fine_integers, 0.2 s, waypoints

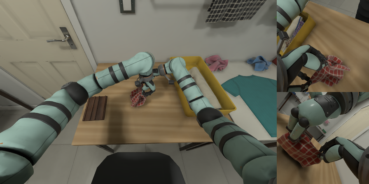R 553 -30 99, 1 45 -89, 2 89 45, 0, tips 14 36 103, 19 48 105, 4 47 105. L 463 -30 99, 0 45 -89, 2 89 45, 0, tips 13 -37 102, 17 -48 105, 4 -48 104. Base. Head 0 46. Camera 144 -1 551, 59 0 -81, 0 -100 0
55255,-2964,9887,275,30536,7275,0,1428,3573,10292,1900,4793,10472,407,4741,10458,46263,-3017,9874,-386,-30533,-7323,0,1275,-3735,10233,1712,-4794,10496,360,-4774,10442,0,0,0,-11,7990

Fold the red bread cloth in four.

55290,-2956,9880,275,30591,7018,0,1717,6340,8658,1601,2780,9443,364,3750,9909,46245,-3007,9879,-386,-30542,-7308,0,1703,-6419,8632,1607,-2713,9467,398,-3837,9964,-24,2,0,-10,7986
